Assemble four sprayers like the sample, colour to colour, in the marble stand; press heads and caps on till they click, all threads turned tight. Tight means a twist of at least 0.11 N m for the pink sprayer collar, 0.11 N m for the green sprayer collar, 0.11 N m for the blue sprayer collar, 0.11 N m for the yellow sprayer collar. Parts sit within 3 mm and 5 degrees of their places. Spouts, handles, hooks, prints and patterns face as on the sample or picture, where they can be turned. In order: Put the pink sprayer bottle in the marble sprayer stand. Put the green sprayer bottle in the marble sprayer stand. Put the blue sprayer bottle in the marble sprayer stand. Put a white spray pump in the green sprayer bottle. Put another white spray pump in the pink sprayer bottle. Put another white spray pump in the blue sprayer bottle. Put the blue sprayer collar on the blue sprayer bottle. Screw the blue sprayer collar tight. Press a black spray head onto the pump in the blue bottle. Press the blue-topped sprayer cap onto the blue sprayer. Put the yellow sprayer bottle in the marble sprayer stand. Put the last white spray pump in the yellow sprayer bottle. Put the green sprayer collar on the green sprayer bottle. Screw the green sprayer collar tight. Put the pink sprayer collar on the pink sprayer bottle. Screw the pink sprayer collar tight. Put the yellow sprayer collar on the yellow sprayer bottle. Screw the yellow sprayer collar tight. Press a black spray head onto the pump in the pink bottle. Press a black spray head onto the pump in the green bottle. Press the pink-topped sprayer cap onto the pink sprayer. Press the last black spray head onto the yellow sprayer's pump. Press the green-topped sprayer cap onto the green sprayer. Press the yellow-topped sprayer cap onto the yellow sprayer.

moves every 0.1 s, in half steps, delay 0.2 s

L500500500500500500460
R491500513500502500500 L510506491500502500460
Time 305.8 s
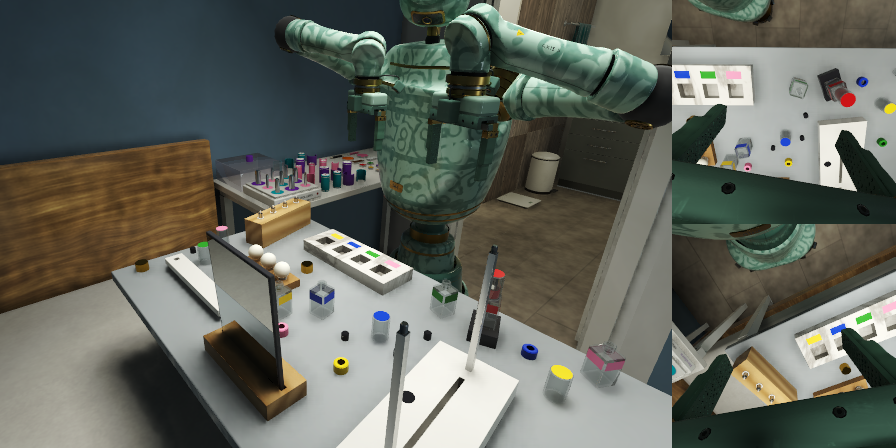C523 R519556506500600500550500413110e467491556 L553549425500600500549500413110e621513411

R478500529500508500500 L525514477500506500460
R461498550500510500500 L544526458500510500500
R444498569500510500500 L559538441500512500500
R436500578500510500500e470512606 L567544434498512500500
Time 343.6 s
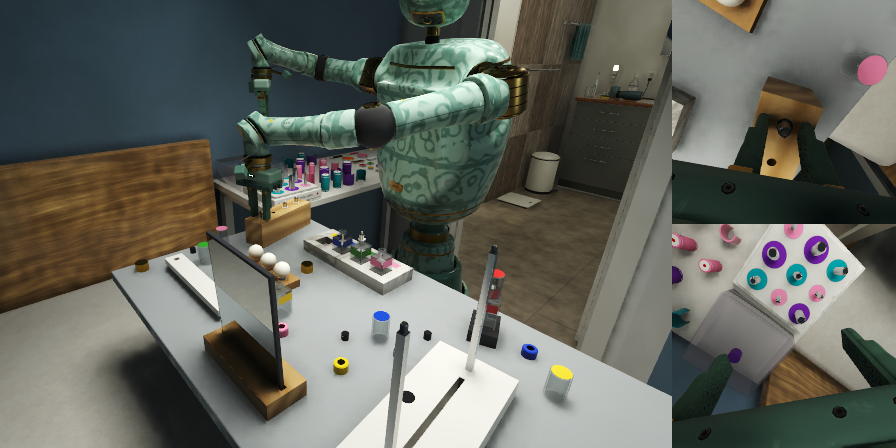C523 R438556599500600500509500400110e486517652 L453601487500600500414500550030e519535460

hold
L500486500
L500464500
L500436502
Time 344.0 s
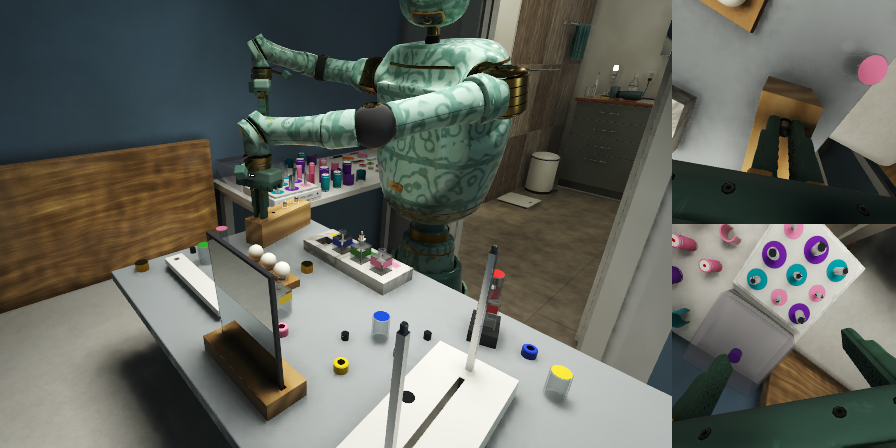C523 R438556599500600500509500400110e486517652 L453599487500600500414500550011e519535460

L502412502e497446486
L508414498500500500500e501444480
L519436489
L539456476
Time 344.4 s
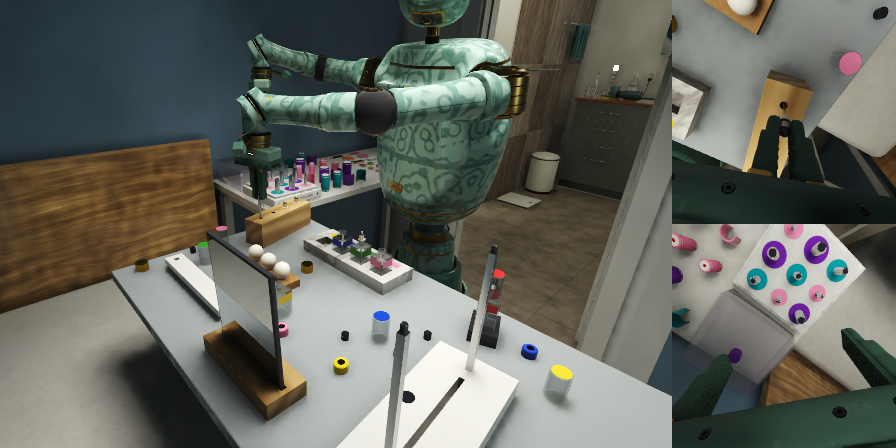C523 R438556599500600500509500400110e486517652 L453585487500600500414500550011e519528457

L560466461
L577472450
L585478445
L589486445
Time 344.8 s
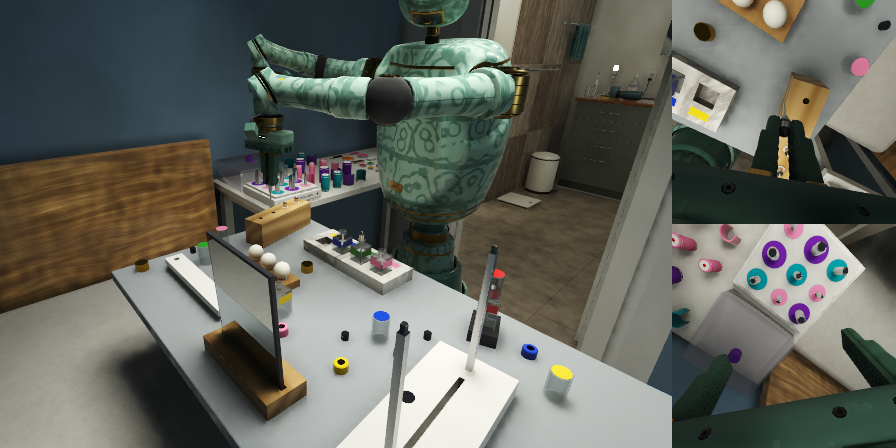C523 R438556599500600500509500400110e486517652 L465575479499600500414499550011e527520440

L589490445
L589494443
L589496443
L587498445
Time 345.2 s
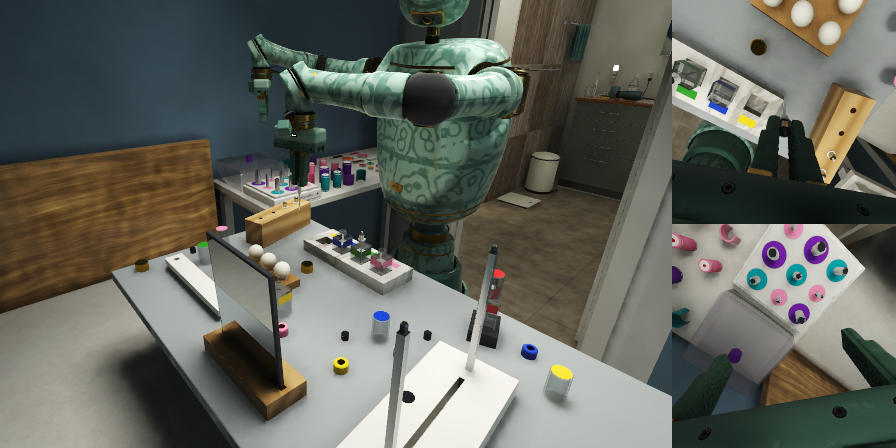C523 R438556599500600500509500400110e486517652 L482572469499600500414499550011e538518427

L587500443
L589504443
L589506443
L587510445
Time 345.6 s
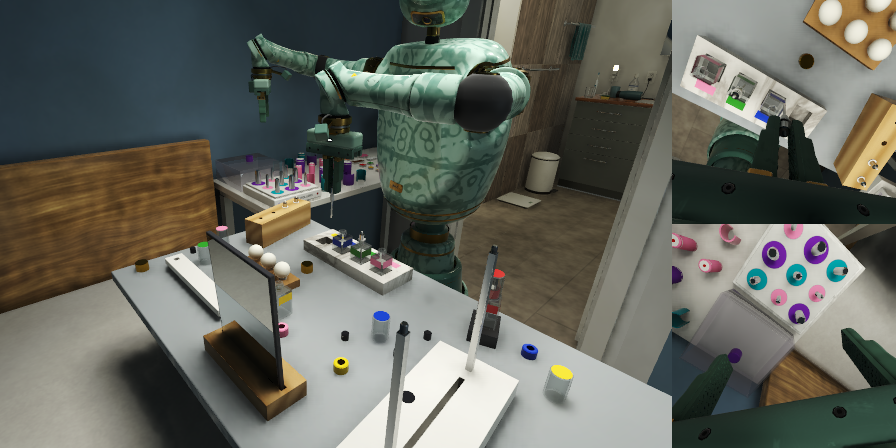C523 R438556599500600500509500400110e486517652 L501572456499600500414499550011e557517414

L587514445
L578518452
L556522465
L535524478
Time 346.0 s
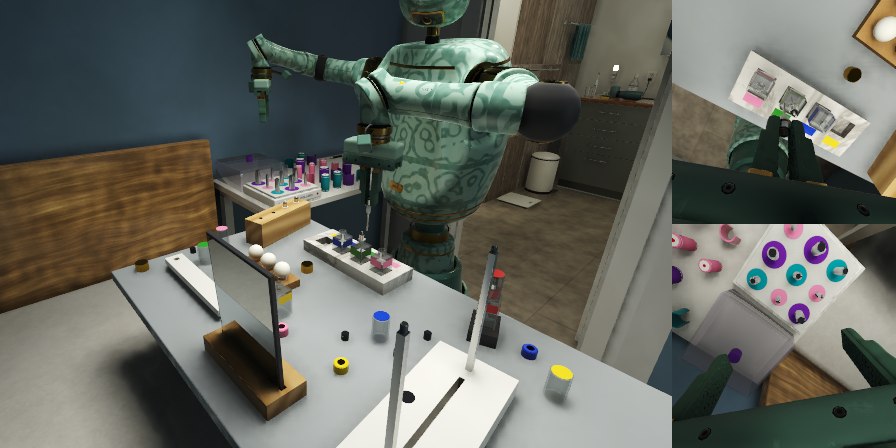C523 R438556599500600500509500400110e486517652 L522575444499600500414499550011e584520406

L513520489
L504512498
hold
hold
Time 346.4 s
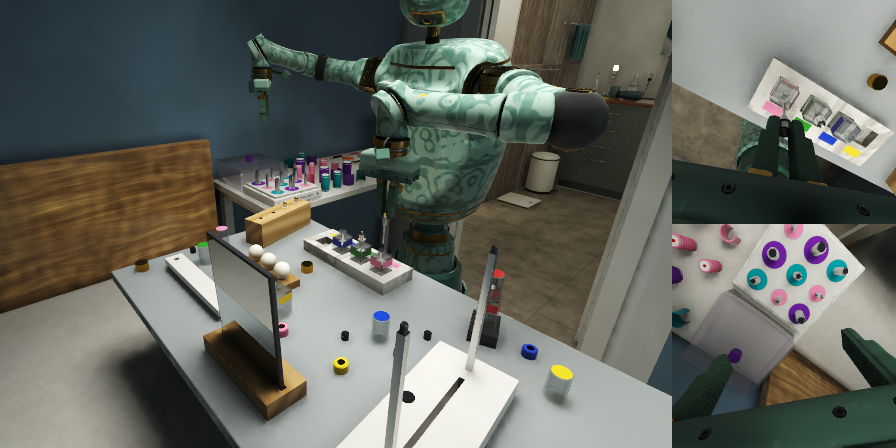C523 R438556599500600500509500400110e486517652 L527579441500600500414500550011e590522406

L500500500
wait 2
L500506502
L502512502
L502520502
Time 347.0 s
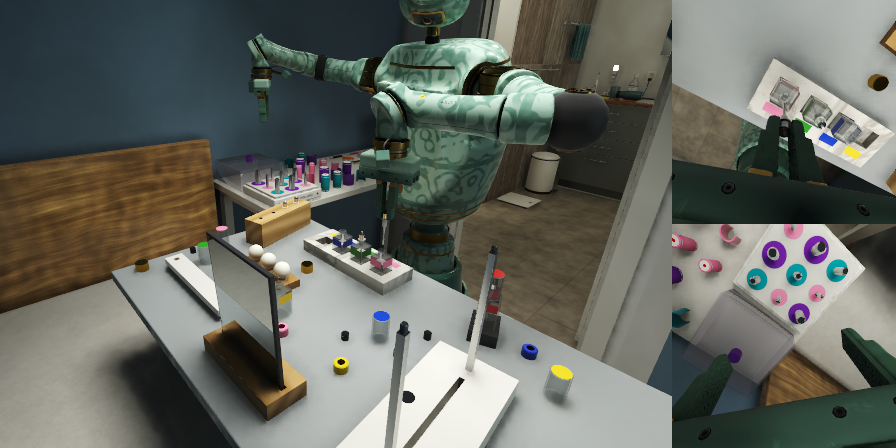C523 R438556599500600500509500400110e486517652 L527580441500600500414500550011e590522406

L500526500
L500540500
L500552500
L500550500
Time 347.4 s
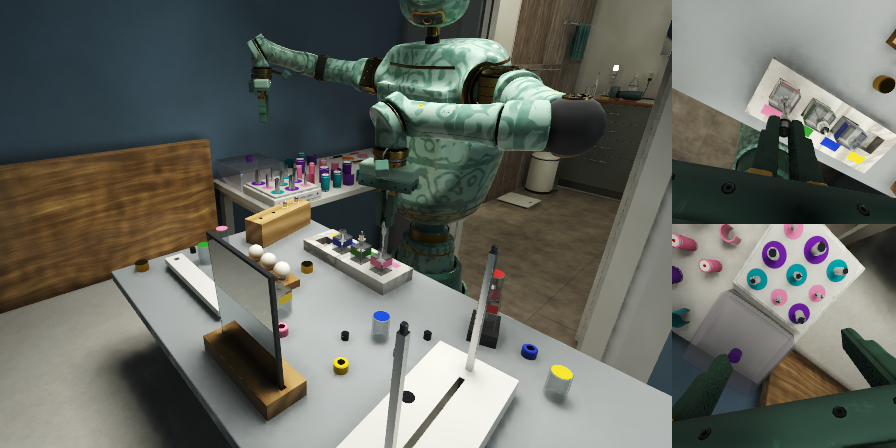C523 R438556599500600500509500400110e486517652 L527586441500600500414500550011e589525406

L502540500
L502528500
L500518500
L500512500
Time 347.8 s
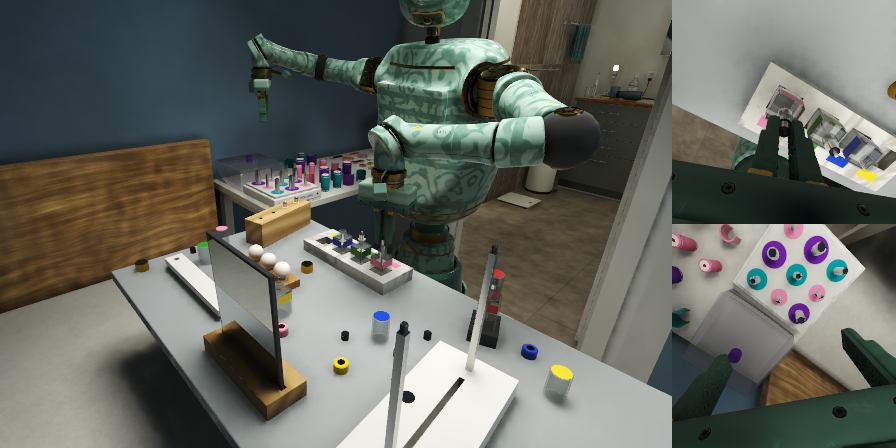C523 R438556599500600500509500400110e486517652 L527595441500600500414500550011e589529406

L500506500
hold
hold
L502502500500500500515
hold
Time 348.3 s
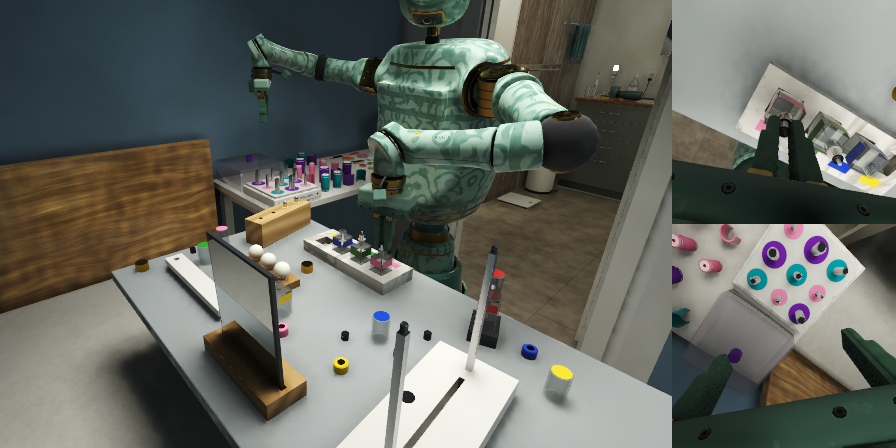C523 R438556599500600500509500400110e486517652 L527597441500600500414500550011e589531406

L500500500
hold
L500484502
L500462502
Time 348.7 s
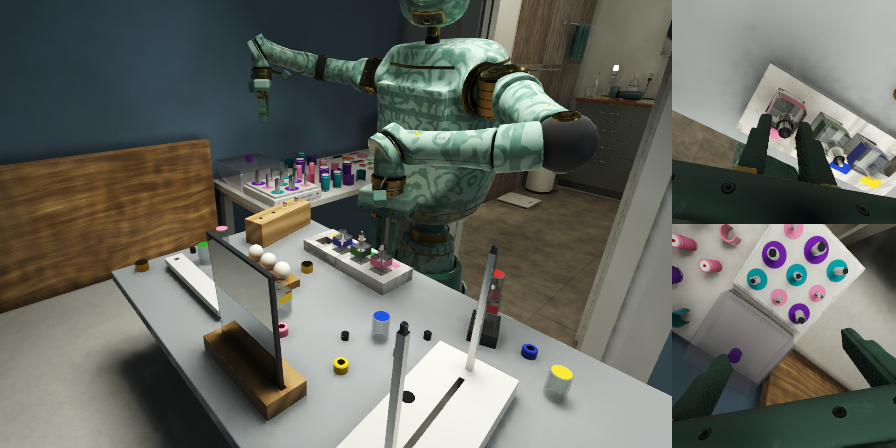C523 R438556599500600500509500400110e486517652 L527597441500600500414500550026e589531406

L498452504
L491458513
L474466531
L451472555
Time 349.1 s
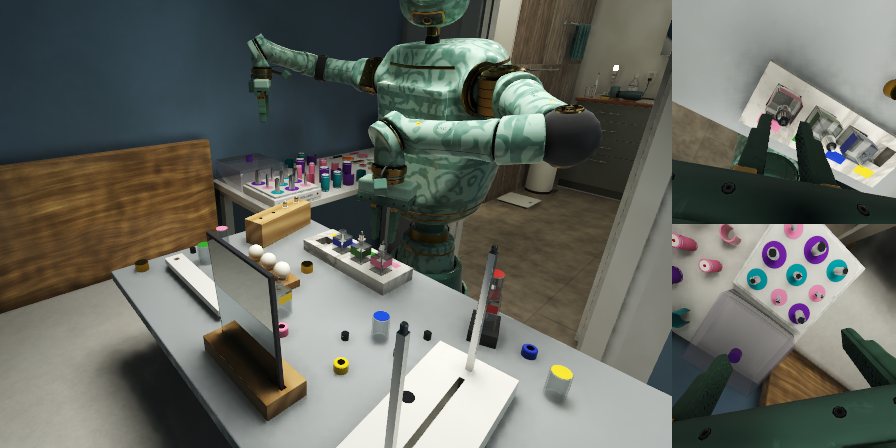C523 R438556599500600500509500400110e486517652 L526590442500600500414500550026e588527406

L436478572
L432482578
L432486580
L432490580
